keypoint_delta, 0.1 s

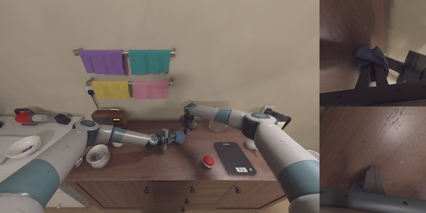R 203 680 565, -1 100 0, 53 0 -85, 0. L 145 647 528, 77 41 49, 9 -83 55, 12. Base. Head 0 35. Camera 801, 0 58 82, 100 0 0

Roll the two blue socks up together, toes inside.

R500503500499500504504500496 L492499497502497502502504495 B500500500 E499500
